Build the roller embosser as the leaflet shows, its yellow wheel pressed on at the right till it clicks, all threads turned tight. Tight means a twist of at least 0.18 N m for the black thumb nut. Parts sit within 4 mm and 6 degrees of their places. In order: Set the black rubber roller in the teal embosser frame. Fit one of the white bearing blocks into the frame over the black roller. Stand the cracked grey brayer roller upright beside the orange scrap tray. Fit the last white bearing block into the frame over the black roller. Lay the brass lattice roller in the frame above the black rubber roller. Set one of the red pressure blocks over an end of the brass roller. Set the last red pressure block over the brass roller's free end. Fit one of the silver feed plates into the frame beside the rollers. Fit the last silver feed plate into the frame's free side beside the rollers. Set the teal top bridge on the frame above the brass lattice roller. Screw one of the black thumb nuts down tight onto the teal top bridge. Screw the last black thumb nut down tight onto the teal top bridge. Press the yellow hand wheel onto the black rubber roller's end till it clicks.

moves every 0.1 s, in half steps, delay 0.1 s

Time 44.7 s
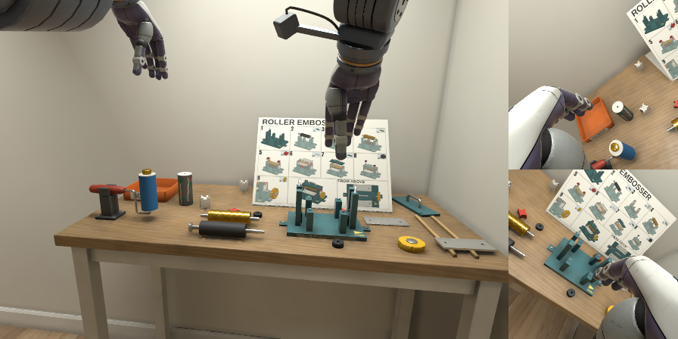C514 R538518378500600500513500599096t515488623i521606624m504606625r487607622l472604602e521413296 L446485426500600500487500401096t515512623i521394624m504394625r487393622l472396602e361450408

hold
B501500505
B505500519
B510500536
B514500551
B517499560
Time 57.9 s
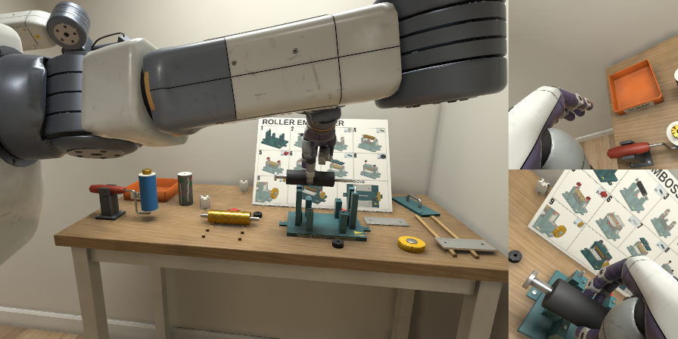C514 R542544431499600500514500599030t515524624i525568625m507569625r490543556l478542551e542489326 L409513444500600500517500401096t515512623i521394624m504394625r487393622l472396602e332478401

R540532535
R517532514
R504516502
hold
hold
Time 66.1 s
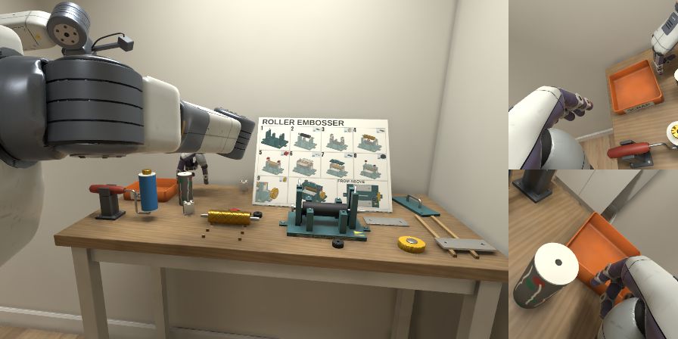C514 R452567496500600500400500507064t515494625i518601625m505544586r490540566l478539560e489518418 L409513444500600500517500401096t515512623i521394624m504394625r487393622l472396602e333478401

Rm501499490
Rm501500497
hold
Rt501517502i500488502m500500499
hold
Rt500514501i499487501
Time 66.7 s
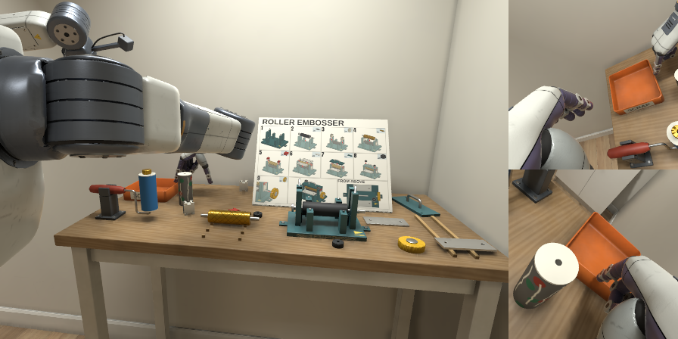C514 R452567496500600500400500507059t515497625i515598625m506543575r490540566l478539560e489518418 L409513444500600500517500401096t515512623i521394624m504394625r487393622l472396602e333478401

Rt500510500i500489500
Rt500510500i500489500
Rt500512500i500490500
Rt500510500i500489500
Rt500504500i500493500
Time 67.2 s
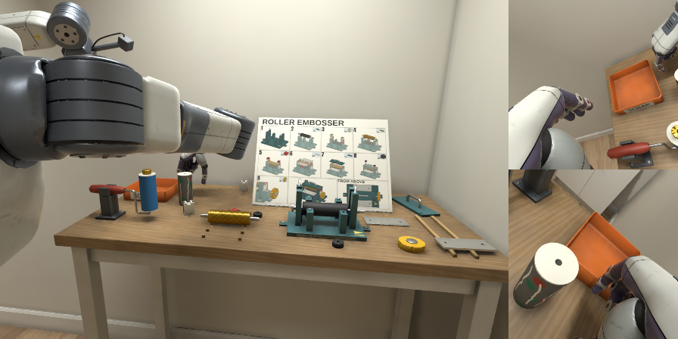C514 R452567496500600500400500507032t515515625i515581626m506543575r490540566l478539560e489518418 L409513444500600500517500401096t515512623i521394624m504394625r487393622l472396602e333478401

Rt500507498i501490498m500500499r500500499l501500499
Rt500502500i500496500m500500499r499500500l501500500
Rt500505499i500493499
Rt501517496i502482496m500500498r500501498l500500498
Rt500506499i500495499m500501500r501500500l500500499
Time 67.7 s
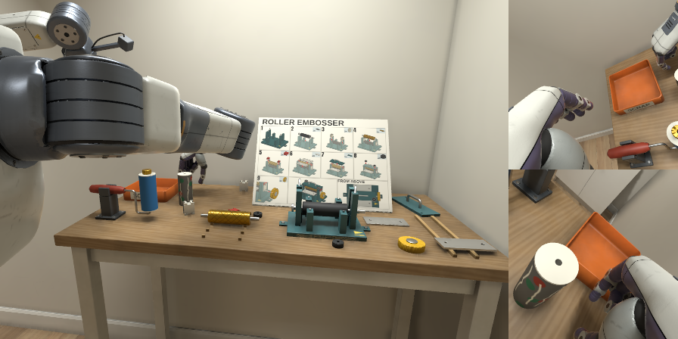C514 R452567496500600500400500507018t515523624i516569625m506543573r490540566l479539560e489518418 L409513444500600500517500401096t515512623i521394624m504394625r487393622l472396602e333478401

Rt500495501i499507501m500500501r500500501l500500501
hold
Rl500500501
hold
hold
